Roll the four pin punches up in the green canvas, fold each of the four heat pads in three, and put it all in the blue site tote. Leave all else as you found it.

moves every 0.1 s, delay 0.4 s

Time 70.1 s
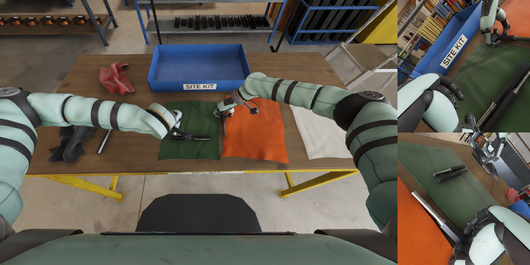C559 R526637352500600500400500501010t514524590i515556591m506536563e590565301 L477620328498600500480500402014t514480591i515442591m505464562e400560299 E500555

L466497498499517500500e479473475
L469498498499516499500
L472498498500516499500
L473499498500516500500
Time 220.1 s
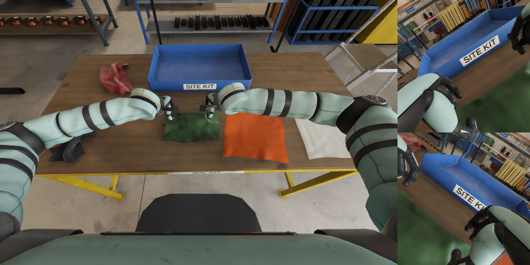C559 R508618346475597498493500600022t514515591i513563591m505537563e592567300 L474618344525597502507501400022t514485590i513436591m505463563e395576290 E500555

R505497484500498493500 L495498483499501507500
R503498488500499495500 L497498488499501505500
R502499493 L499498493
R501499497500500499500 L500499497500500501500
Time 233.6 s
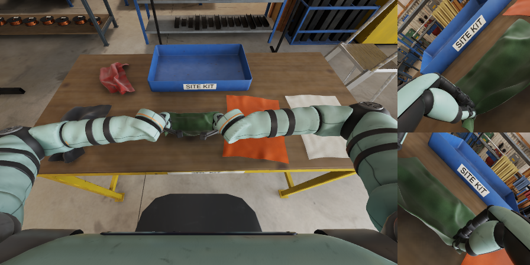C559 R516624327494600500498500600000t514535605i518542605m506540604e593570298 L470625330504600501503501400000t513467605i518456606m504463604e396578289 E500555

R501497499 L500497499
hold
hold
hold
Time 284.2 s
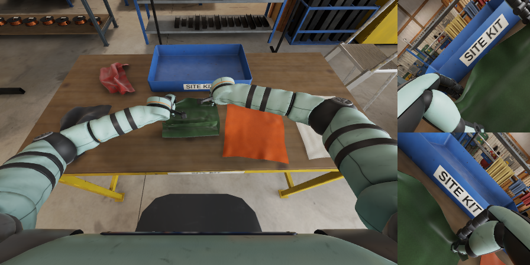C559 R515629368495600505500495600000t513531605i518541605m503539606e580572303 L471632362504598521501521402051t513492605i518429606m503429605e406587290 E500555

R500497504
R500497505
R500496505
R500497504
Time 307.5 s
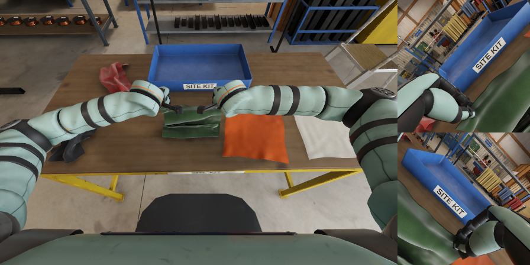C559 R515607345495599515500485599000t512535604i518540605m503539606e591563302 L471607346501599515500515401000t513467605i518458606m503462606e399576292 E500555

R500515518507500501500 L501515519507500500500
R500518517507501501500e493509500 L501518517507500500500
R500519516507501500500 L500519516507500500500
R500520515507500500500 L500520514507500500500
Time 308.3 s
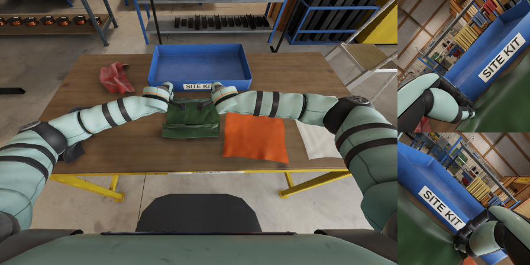C559 R515618366495595532501468595000t512535604i518540605m503539606e586570302 L471618366501595532500532405000t513467605i518458606m503462606e404581293 E500555

R500513502505500500500 L500513502504500500500
R500509500 L500509500
R500504499502500500500 L501504499501500500500
hold
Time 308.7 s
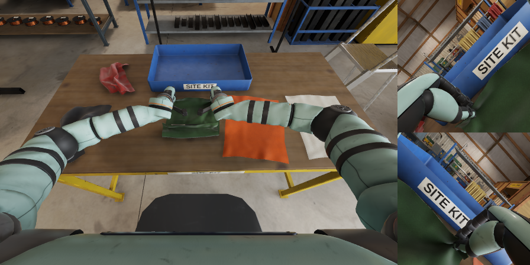C559 R515628372495591541502459591000t512535604i518540605m503539606e582576301 L471628372502591541500541409000t513467605i518458606m503462606e408585292 E500555

L500499499
hold
hold
R501499500 L499498499
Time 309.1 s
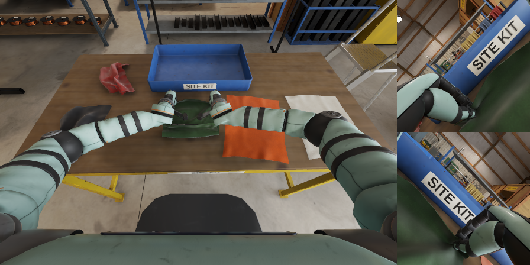C559 R515633373495589545501455589000t512535604i518540605m503539606e580580299 L471633373502589545500545410000t513467605i518458606m503462606e410588291 E500555

L498498499
L498498499
R502498499 L498499499
L499499499
hold
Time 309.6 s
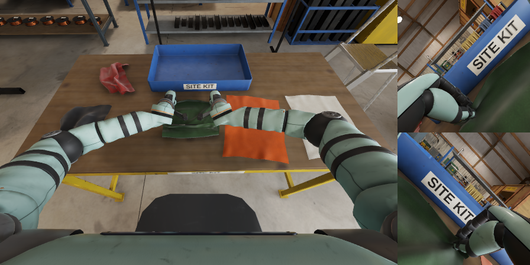C559 R515633373495589545501455589000t512535604i518540605m503539606e580580299 L471633373502589545500545411000t513467605i518458606m503462606e409588291 E500555

hold
Rt504526486i497483490m501491494 Lt504470485i498518491m502508494
Rt502510495i499497497m500503498 L500498499t502486494i499504497m501496499
Rt501490500i501513501m500513500 Lt500507499i500489501m500485501
Rt501484501i500519501m500519500 Lt500514499i500484500m500483500
Rt501481501i499519500m500518500 Lt500518499i500482499m501485499
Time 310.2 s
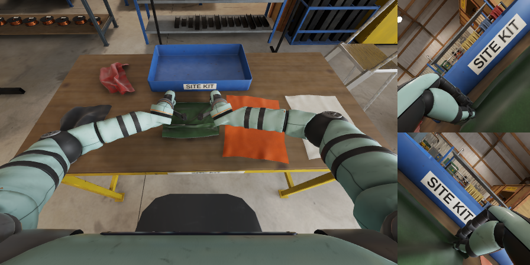C559 R516633373495589545501455589000t512535604i518540605m503539606e580580299 L470633373502589545500545411000t513467605i518458606m503462606e409588291 E500555

Rt500488501i499512500 L500498498t500513500i500489499m501489499
Ri499504500m500504500 Lt500510501i500496500m501494500
Rt500494500
Rt500494500i500499500 Lt499507501i500501500
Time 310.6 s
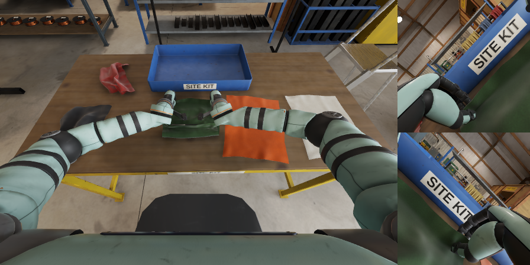C559 R516633373495589545501455589014t513526604i519553605m503553605e580580299 L470633373502589545500545411012t513472604i518447606m502448606e409588291 E500555

R500499499t499493500 L500500499t499508501
R500498498 L500499499
Rt499494501 Lt499508501
R500498498 L501499498
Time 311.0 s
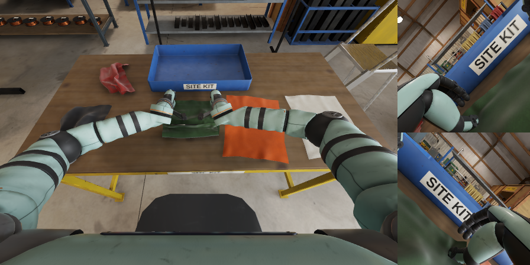C559 R516633373495589545501455589026t513522604i517560605m503560605e581580300 L470632373502589545500545411026t513479604i518439606m503440605e409588291 E500555

hold
Rt500496501 L500499498t500506501
R500498499t500497501
Lt500505501
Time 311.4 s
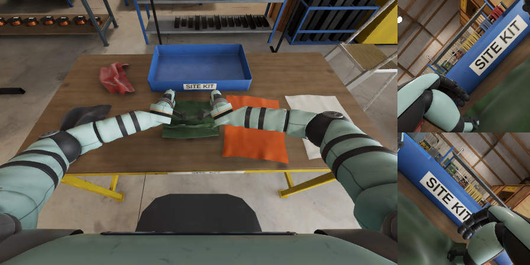C559 R516632373495589545501455589029t513518604i518560605m503560605e581580299 L470632373502589545500545411028t513481604i518440605m503440605e408588291 E500555

Lt500504501
Rt500498501
Rt500499500
Lt500504501
R500495498499500500500t500499500e500495503 L501496498t500503501
R500488496497500500500e503491504 L501489496498499500500
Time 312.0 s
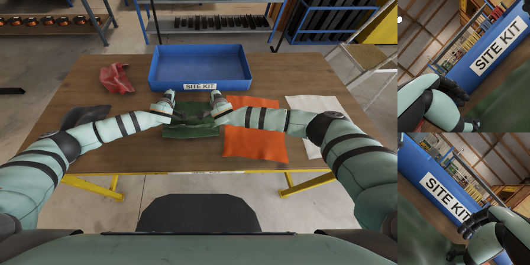C559 R516632373495589545501455589030t513517605i518560605m503560605e581580299 L470632373502589545500545411029t513482605i518440605m503440605e408588291 E500555

R500482493495500500500t500501500e505489504 L500482493496499500500t500501500
R500479489493500500500t500502500e507487504 L500478489494500500500t500497499
R499479485491500500500e507486504 L500479484491500500500t500496499
R499484481489500500500e506488503 L499484480489500500500
R497488477488500500500e504490502 L498488476488500500500
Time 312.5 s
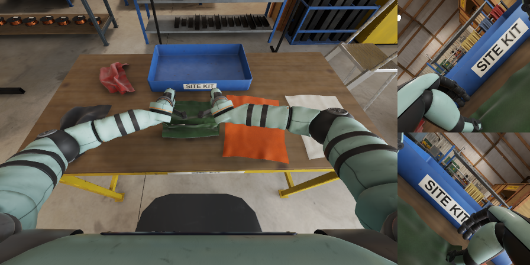C559 R516629371495590542501458591031t512516605i518560605m503560605e582578300 L470629371501590543501543410032t512485606i518440605m503440605e408587291 E500555

R497491474488500500500e503491502 L497490473488500500500
R497493473488499500500 L497493471488500500500
R497496473489499500500 L498496471488500500500e493495498
R498498474490500500500 L499499471490500500500e493496498
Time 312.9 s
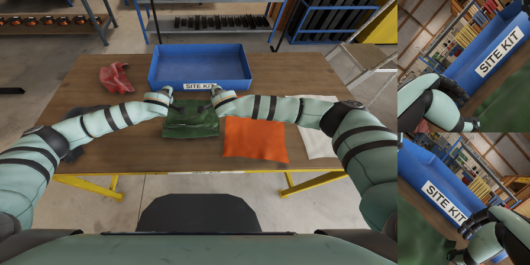C559 R515621364495596529501471596029t513518605i518560605m503560605e585572301 L470621364502595530501530405029t513482605i518440605m503440605e404583292 E500555

R499500474491500500500 L499501472491500500500
R500502475492499500500 L499502475492500500500
R500503478494500500500 L499502478494500500500
R500503482496500499500 L499503481495500501500
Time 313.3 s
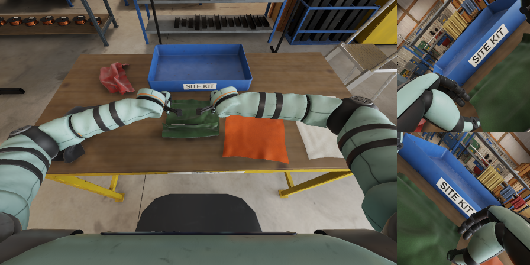C559 R514620352494599513501487599029t513518605i518560605m503560605e587569301 L469620351502599513501513401028t513481605i518440605m503440605e400581290 E500555

R500502487497500499500 L499503486
R500501491498500500500 L500501491498500500500
hold
hold
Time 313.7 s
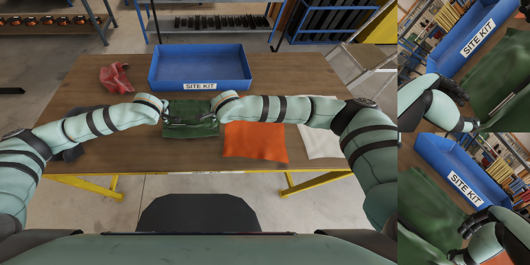C559 R514621342494600503500497600029t513518605i518560605m503560605e589570301 L468621340502600503501503400028t513481605i518440605m503440605e397581288 E500555

hold
R500502499 L500502499
R500504499 L500505499
R500506500500499500500 L501507499
R501509500 L500508499
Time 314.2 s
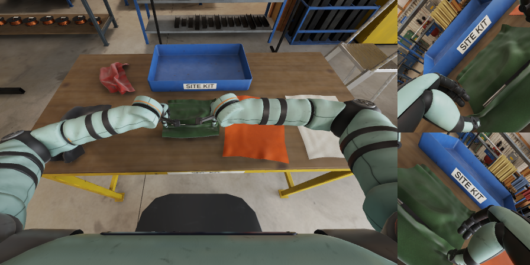C559 R513622339495600500500500600029t513518605i518560605m503560605e589570300 L468622337502600501501501400028t513481605i518440605m503440605e397581287 E500555

R501510500 L500509499500499500500
R500509500500499500500 L500509500
R500507500 L500507499
R500506499 L501506499
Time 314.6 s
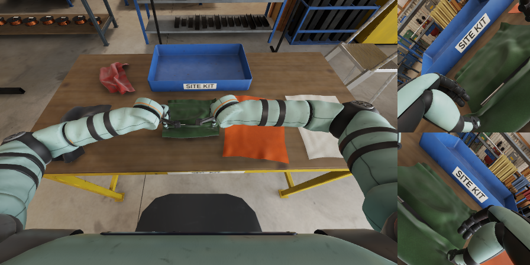C559 R513624339495600500499500600029t513518605i518560605m503560605e589571300 L468624337502600500501500400028t513481605i518440605m503440605e397582287 E500555

R501505499 L501505499
R501503500 L500503499
hold
hold
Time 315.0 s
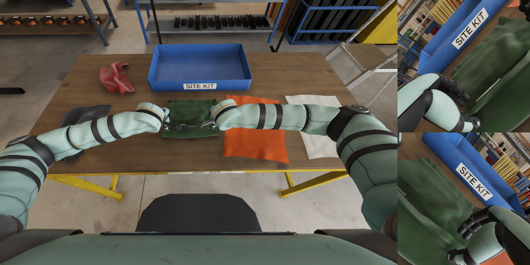C559 R514629339495600500498500600029t513518605i518560605m503560605e589574299 L467629337501600500502500400028t513481605i518440605m503440605e397584286 E500555

hold
hold
Rt500507500i500495500m500495500 Lt500494500i500504500m500505500
hold
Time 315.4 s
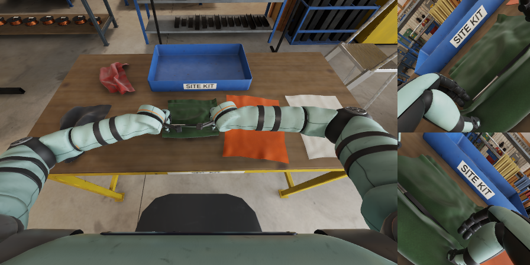C559 R514630340495600500498500600029t513518605i518560605m503560605e589575298 L468631337502600500502500400028t513481605i518440605m503440605e398585285 E500555

Rm500494500 Li500505500m500506500
Rt500506500i500495500m500494500 Lt500495500i500505500m500506500
Rt500506500i500495500m500494500 Lt500495500i500505500m500506500
Rt500506500i500495500m500494500 Lt500495500i500505500m500506500
Rt500506500i500495500m500494500 Lt500495500i500505500m500506500
Rt500506500i500495500m500494500 Lt500495500i500505500m500506500
